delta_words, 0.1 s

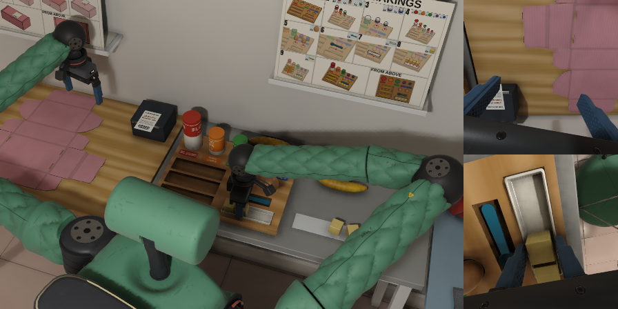R 38 1310 1013, 0 100 1, -31 1 -95, 41. L -446 1115 1298, 0 100 0, -85 0 52, 110. Camera 1359, 0 73 68, 100 -1 0

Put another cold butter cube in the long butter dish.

R up 3 tipaway 0 L right 0
